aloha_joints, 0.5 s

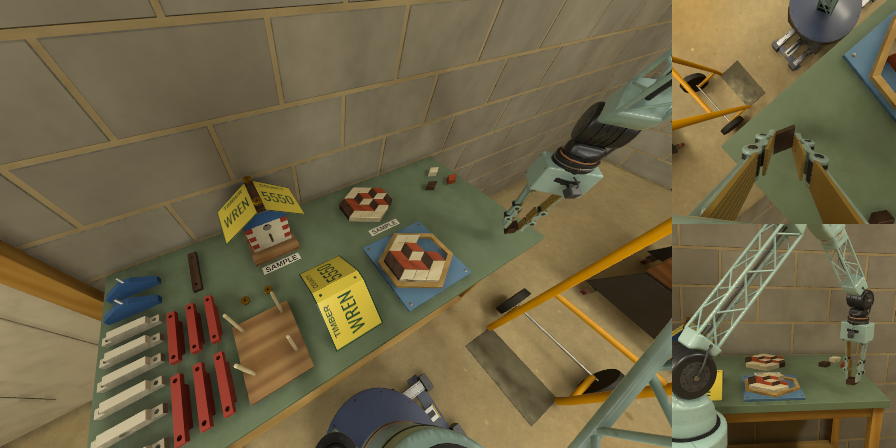R joints 0 37 105 -1 37 -11, 786 -8 89, 1 -1 -100, -21 98 -1, 33. Torso joints 47. Base. Camera 45 251 671, 54 34 -77, 53 -85 0
[0.006, 0.641, 1.835, -0.016, 0.651, -0.200, 0.19, 0.047, 0.000, 0.000, 0.000]

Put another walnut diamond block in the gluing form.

[-0.129, 0.562, 2.005, -0.008, 0.572, -0.424, 0.14, 0.047, 0.000, 0.000, 0.000]
